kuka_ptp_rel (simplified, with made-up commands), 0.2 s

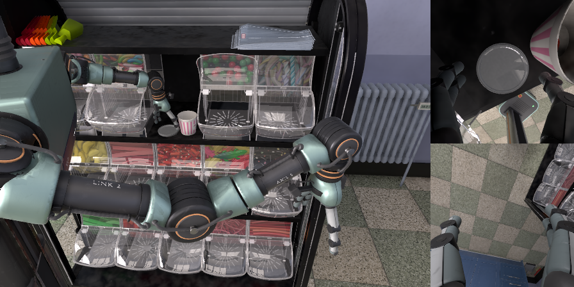R joints 57 0 58 0 -115 -90, 657 -237 209, 0 0 -100, 0 100 0, 126, tips 0 -75 146, 12 74 147, -12 74 147. L joints -14 70 82 66 -64 121, 401 633 42, 14 10 -98, 60 -80 0, 118, tips 0 68 145, 12 -67 147, -12 -67 147. Torso joints 893. Camera 307 -654 767, 21 81 -55, 97 -26 -2

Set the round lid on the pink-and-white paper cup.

L: PTP_REL {A1 1.04, A2 -1.32, A3 -0.65, A4 -1.17, A5 -0.59, A6 -0.64}
L: GRIP(117.1)
